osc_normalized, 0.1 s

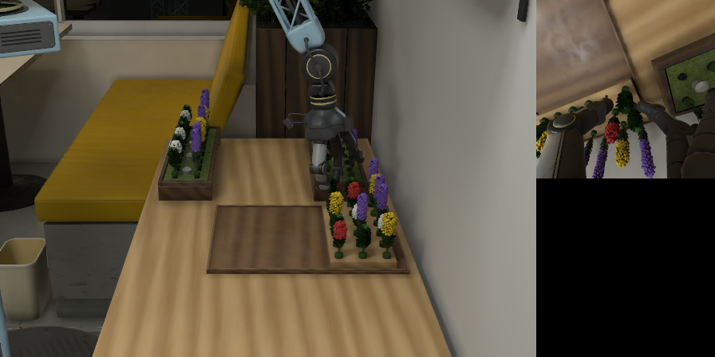R 703 -396 95, 7 -11 -99, 83 55 0, 40, tips 0 -33 176, 30 125 157, 0 30 178, -30 122 159. Base. Camera -223 -1707 780, 46 80 -39, 87 -50 0

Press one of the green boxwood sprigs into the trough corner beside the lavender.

[0.004, -0.003, -0.008, 0.000, 0.000, 0.000, 0.60, 0.000, 0.000, 0.000, 0.000, 0.000, 0.000, 0.000, 0.000, 0.000, 0.000, 0.000, 0.000, 0.000, 0.000, 0.000]
